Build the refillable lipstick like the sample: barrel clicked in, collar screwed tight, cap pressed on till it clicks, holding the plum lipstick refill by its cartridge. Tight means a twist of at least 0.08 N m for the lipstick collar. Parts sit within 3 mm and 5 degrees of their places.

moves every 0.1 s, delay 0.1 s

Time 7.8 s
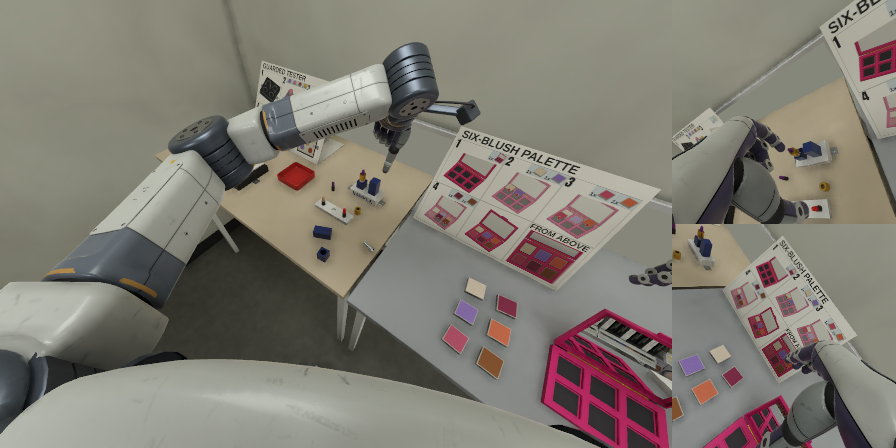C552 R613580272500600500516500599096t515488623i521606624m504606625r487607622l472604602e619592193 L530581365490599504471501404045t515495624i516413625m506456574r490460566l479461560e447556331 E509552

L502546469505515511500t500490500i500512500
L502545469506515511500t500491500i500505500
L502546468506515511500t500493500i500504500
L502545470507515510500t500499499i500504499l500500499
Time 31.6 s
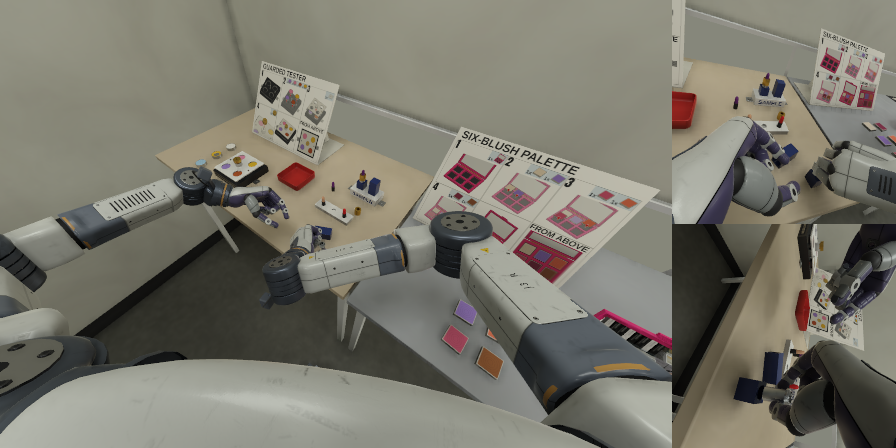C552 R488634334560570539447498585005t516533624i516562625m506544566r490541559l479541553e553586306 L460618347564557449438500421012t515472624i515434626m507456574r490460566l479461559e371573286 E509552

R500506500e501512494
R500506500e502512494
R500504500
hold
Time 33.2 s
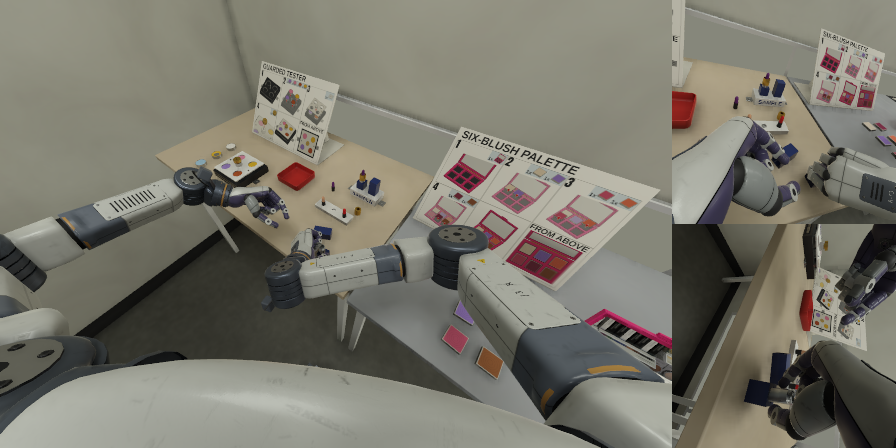C552 R488637334560570539447498585012t515529624i516566625m506544568r490541560l478541554e553591303 L460618347564557449438500421012t515472624i515434626m507456574r490460566l479461559e371573286 E509552

R501494501496500506500m500500502r500500502l500500502e510509495
R502491501494500510500m500500502r500500502e517512493
R503489502492500513500m500500502e520505496
R502487502490500515500l500500501e522497500
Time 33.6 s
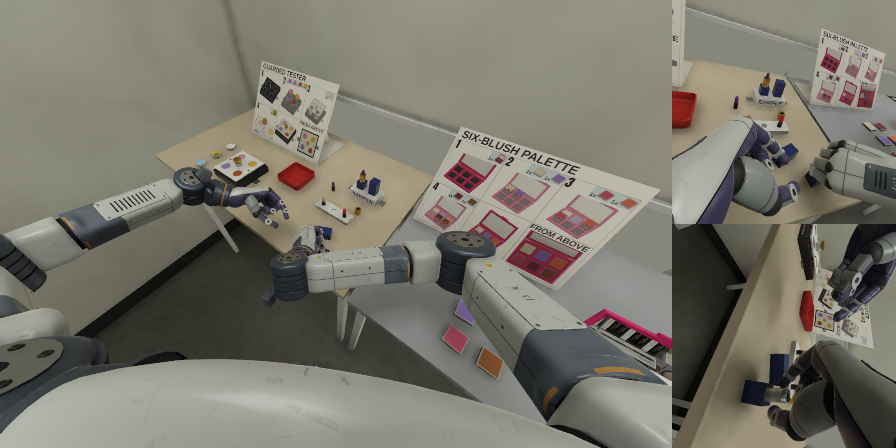C552 R488635334554577535447498585012t515527624i516567625m506543572r490540565l478541557e557594301 L460618347565557449438500421012t515472624i515434626m507456574r490460566l479461559e371573286 E509552

R502486502490501516500e522496500
R502488502490501516500t500504500i500496500l501498502
R503491502490501515500
R503495502490500515500i500496500
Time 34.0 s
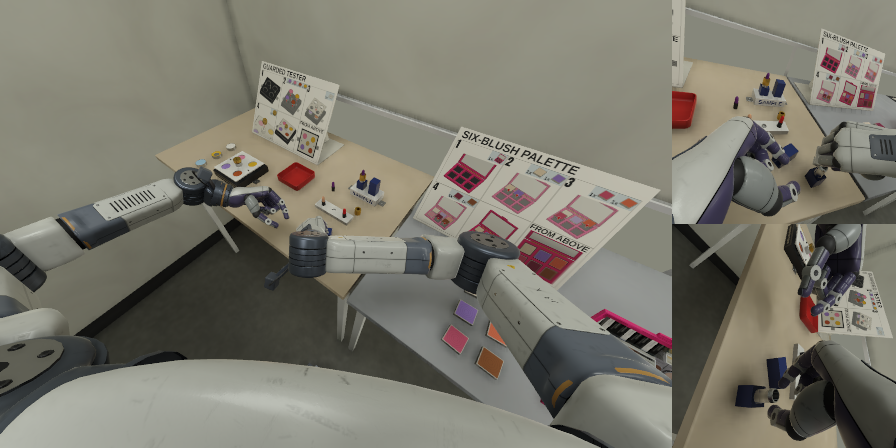C552 R488630335536590523449499586010t515529624i516565625m507543574r490540566l478540559e565593301 L460618347565557449438500421012t515472624i515434626m507456574r490460566l479461559e371573286 E509552

R503497502490500516500t500503500i500495500
R503498502490500516500t500503500
R503498502490500516500i500495500
R503499502491500514500t500503500
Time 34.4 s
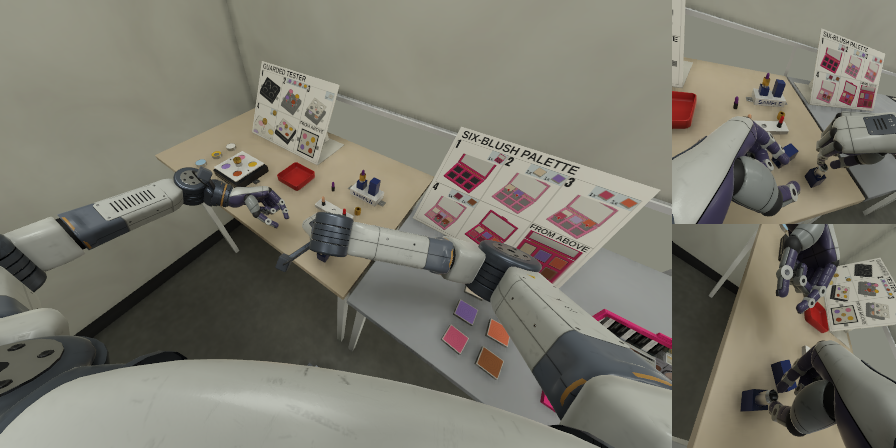C552 R488629335516598510449499586003t515533624i516559625m506543574r490540566l479539559e574596297 L460618347565557449438500421012t515472624i515434626m507456574r490460566l479461559e371573286 E509552

R503499502492500512500t500503500
R502499501494500509500t500503500
R500499501497500505500t500504499i501494498
R500500500t500501500i500499500
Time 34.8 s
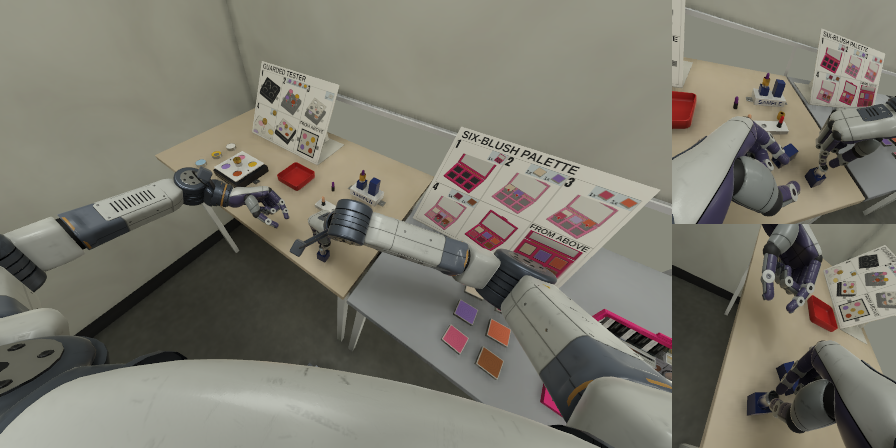C552 R488629335502600501449500586000t515536624i516557625m506543574r490540566l479539559e579599294 L460618347564557449438500421012t515472624i515434626m507456574r490460566l479461559e371573286 E509552

Rt500505498i501494498r500500499
Rt501510496i502490496m500500497r500500497l500501498
R500501500t500498501i500501501m500500501r500500501l500500501
R500504500t500499501i500501501m500500499r500500499l501500500
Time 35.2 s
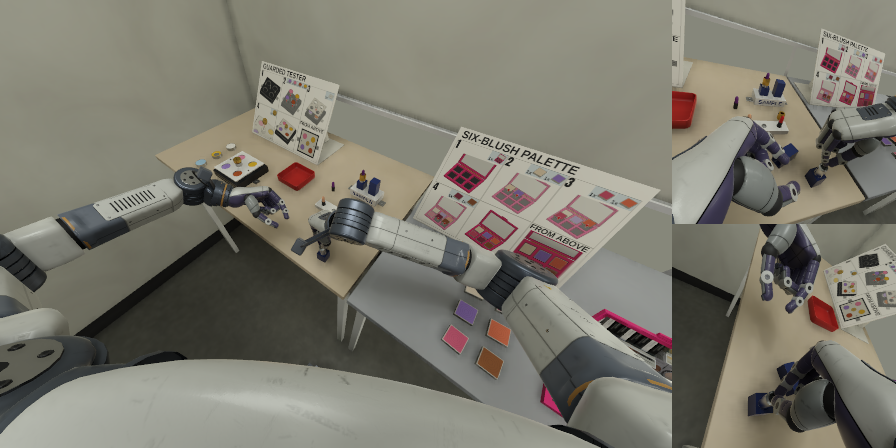C552 R488629335500600500449500586000t516540622i517551624m507543572r490540564l479539558e580599293 L460618347564557449438500421012t515472624i515434626m507456574r490460566l479461559e371573286 E509552

R500507500m500500498r500501499l500500499
R500509500t499499501i499503501m500500501r500500501l500500501
R500510500t500499501l500500501
R501513500i499505501
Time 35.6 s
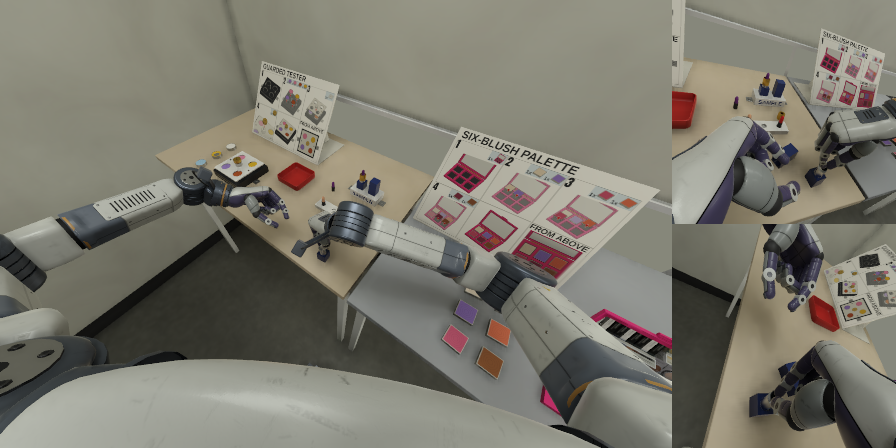C552 R488630335499600501449499586000t515538624i517553625m507543573r490540565l479539559e580600293 L460618348564557449438500421012t515472624i515434626m507456574r490460566l479461559e371573286 E509552

R502517500t500499500
R502520500i499506501
R502523500i499507501
R503523499i499508502
